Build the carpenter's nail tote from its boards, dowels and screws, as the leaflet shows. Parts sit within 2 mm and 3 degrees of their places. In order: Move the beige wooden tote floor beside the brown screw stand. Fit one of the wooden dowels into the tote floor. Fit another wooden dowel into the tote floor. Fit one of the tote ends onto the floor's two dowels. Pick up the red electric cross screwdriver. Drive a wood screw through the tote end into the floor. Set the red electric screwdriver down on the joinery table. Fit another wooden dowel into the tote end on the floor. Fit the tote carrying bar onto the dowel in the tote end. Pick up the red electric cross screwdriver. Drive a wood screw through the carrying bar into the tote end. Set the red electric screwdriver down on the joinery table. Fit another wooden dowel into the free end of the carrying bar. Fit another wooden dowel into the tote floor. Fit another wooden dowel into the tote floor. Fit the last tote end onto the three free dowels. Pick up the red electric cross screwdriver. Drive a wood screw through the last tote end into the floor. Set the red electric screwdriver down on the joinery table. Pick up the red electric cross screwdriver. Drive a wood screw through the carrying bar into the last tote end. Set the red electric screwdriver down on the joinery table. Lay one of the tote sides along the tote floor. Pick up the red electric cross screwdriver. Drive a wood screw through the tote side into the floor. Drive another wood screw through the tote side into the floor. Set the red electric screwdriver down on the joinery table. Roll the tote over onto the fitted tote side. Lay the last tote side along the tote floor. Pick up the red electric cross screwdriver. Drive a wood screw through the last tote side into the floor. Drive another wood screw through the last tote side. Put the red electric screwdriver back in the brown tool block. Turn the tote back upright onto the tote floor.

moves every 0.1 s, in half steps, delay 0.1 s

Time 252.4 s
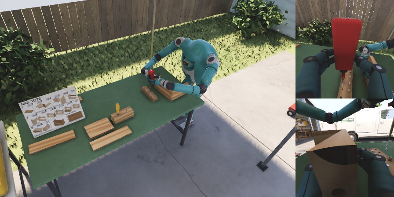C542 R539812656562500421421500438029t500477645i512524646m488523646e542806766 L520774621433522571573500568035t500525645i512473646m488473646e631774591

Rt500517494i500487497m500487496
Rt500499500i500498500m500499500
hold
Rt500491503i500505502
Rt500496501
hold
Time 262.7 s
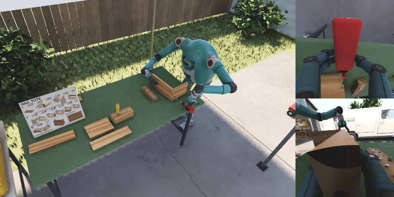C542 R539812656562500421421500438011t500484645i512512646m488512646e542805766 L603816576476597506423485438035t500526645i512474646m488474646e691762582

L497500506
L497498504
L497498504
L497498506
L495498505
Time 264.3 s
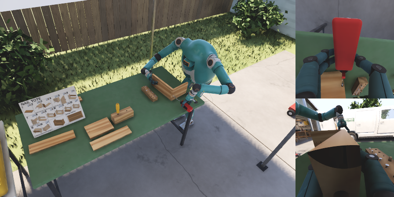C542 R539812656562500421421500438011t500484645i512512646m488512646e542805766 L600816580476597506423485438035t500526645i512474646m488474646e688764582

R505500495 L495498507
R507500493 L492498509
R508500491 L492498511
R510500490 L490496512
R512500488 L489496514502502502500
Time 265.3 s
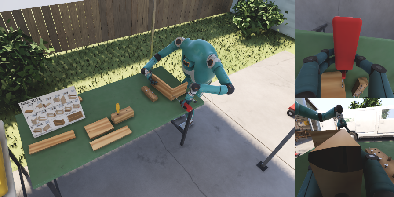C542 R539812656562500421421500438011t500485644i512512646m488513646e542805766 L599816581478597505423486438035t500526645i512474646m488474646e687764582

hold
hold
L487498514
hold
L489496514
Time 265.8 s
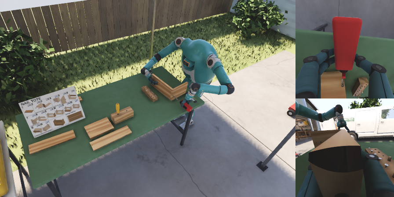C542 R539812656562500421421500438011t500485644i512512646m488513646e542805766 L599816581478597506423486438035t500526645i512474646m488474646e686765582

L489496514
L489496514
hold
L489496514
hold
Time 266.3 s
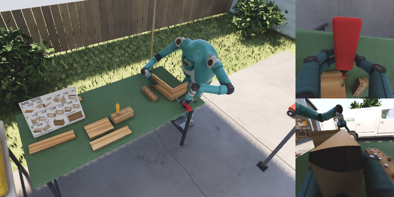C542 R539812656562500421421500438011t500485644i512512646m488513646e542805766 L599816581478597506423486438035t500526645i512474646m488474646e686765582

L489498514
hold
hold
hold
hold
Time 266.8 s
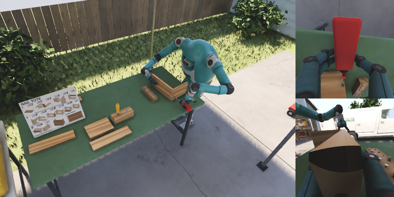C542 R539812656562500421421500438011t500485644i512512646m488513646e542805766 L599816582478597506423486438035t500526645i512474646m488474646e686765582

L490496512
hold
hold
hold
hold
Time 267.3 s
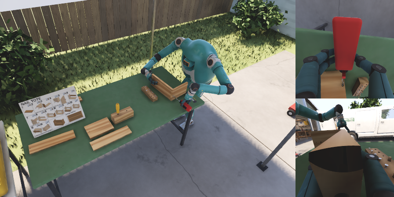C542 R539812656562500421421500438011t500485644i512512646m488513646e542805766 L599816582478597506423486438035t500526645i512474646m488474646e686765582

hold
hold
hold
hold
hold
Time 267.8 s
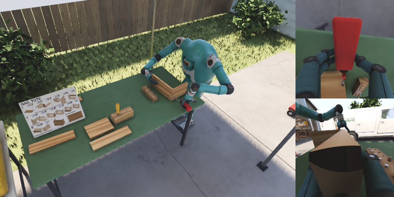C542 R539812656562500421421500438011t500485644i512512646m488513646e542805766 L598816582478597506423486438035t500526645i512474646m488474646e686765582

hold
hold
hold
hold
hold
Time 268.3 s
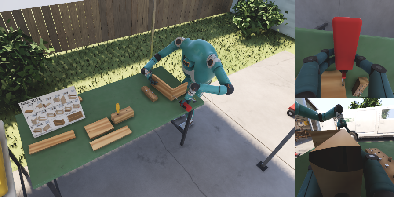C542 R539812656562500421421500438011t500485644i512512646m488513646e542805766 L598816582478597506423486438035t500526645i512474646m488474646e686765582

hold
hold
hold
hold
R514500488
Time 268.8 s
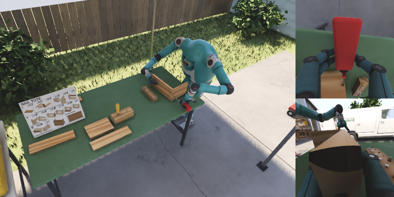C542 R539812656562500421421500438011t500485644i512512646m488513646e542805766 L598816582478597506423486438035t500526645i512474646m488474646e686765582

L490496512
hold
R515500486
L489494514
R516500487
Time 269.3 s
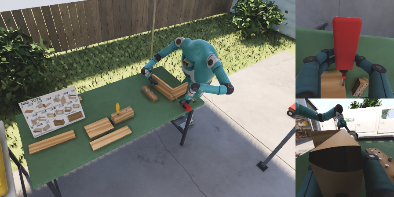C542 R539812656562500421421500438011t500484644i512512646m488513646e542805765 L598816582478597506423486438035t500526645i512474646m488474646e686765582

L489496514
hold
L487496516
hold
hold
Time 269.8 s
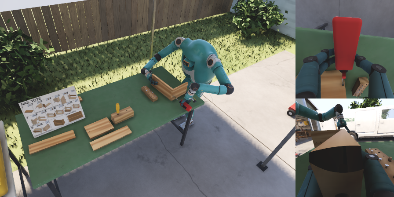C542 R539812656562500421421500438011t500485644i512512646m488513646e542805766 L598816582478597506423486438035t500526645i512474646m488474646e685765582

L487496516
hold
L487496516
hold
L487496518
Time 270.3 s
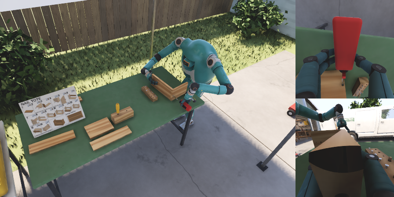C542 R539812656562500421421500438011t500485644i512512646m488513646e542805766 L598816583478597506423486438035t500526645i512474646m488474646e685765582

hold
hold
hold
hold
hold
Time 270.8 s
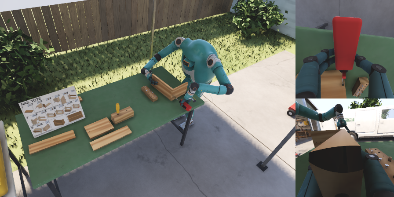C542 R539812656562500421421500438011t500485644i512512646m488513646e542805766 L598816583478597506423487438035t500526645i512474646m488474646e685765582

hold
hold
hold
hold
hold
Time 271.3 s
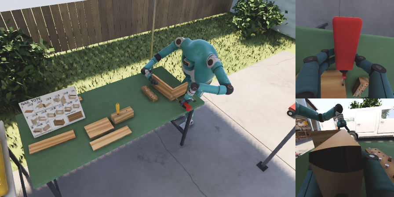C542 R539812656562500421421500438011t500485644i512512646m488513646e542805766 L598816583478597506423487438035t500526645i512474646m488474646e685765582

hold
hold
hold
hold
hold
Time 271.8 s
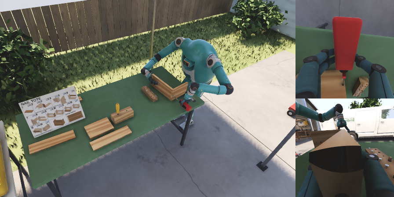C542 R539812656562500421421500438011t500485644i512512646m488513646e542805766 L598816583478597506423487438035t500526645i512474646m488474646e685765582

hold
hold
hold
hold
hold
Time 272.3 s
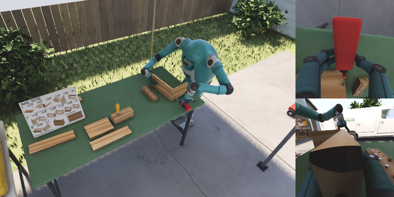C542 R539812656562500421421500438011t500485644i512512646m488513646e542805766 L598816583478597506423487438035t500526645i512474646m488474646e685765582

hold
hold
hold
L490496512503500507500
hold
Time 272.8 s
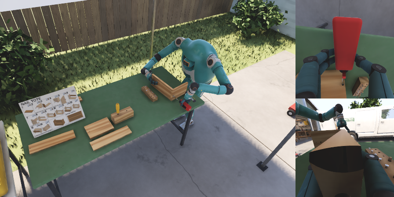C542 R539812656562500421421500438011t500485644i512512646m488513646e542805766 L598816583478597506423487438035t500526645i512474646m488474646e685765582

hold
R517500485
L489494514
L489494514501502506500
hold
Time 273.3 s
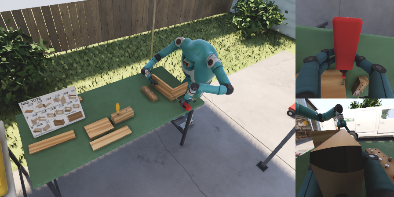C542 R539812655562500421421500438011t500485644i512512646m488513646e542805765 L598816583478597507423487437035t500526645i512474646m488474646e685765582

L487496514
R516500487
hold
hold
L487496516
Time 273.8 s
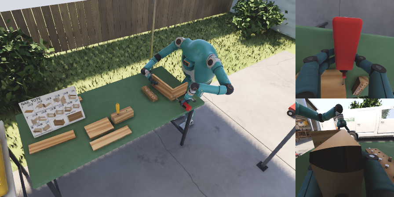C542 R539812655562500421421500438011t500485644i512512646m488513646e542805765 L598816583477597507423487437035t500526645i512474646m488474646e685765582

hold
hold
hold
hold
hold
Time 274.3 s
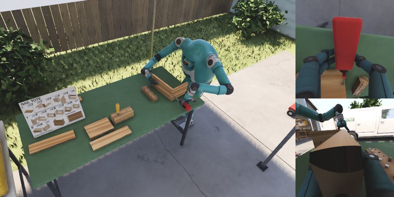C542 R539812655562500421421500438011t500485644i512512646m488513646e542805765 L598816583478597507423487437035t500526645i512474646m488474646e685765582

hold
L487494516
hold
L487496516
hold
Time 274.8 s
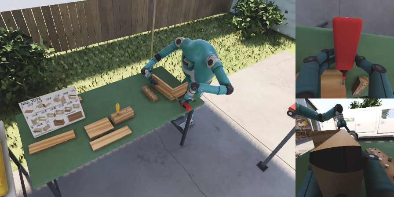C542 R539812655562500421421500438011t500485644i512512646m488513646e542805765 L598816583478597507423487437035t500526645i512474646m488474646e685765582

hold
hold
L487496516
hold
hold
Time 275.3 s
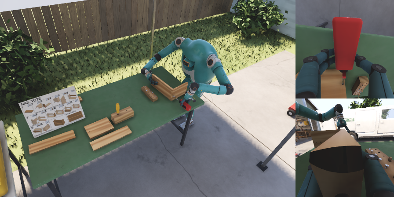C542 R539812656562500421421500438011t500485644i512512646m488513646e542805766 L598816584478597507423487437035t500526645i512474646m488474646e685765582

L485494516
hold
L487496518
L487496518
hold
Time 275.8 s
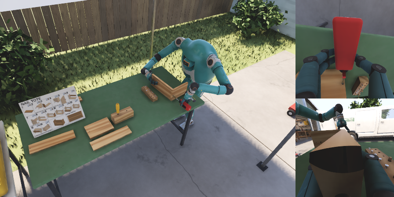C542 R539812656562500421421500438011t500485644i512512646m488513646e542805766 L597816584478597507423487437035t500526645i512474646m488474646e685766582

hold
hold
L485496518
hold
hold
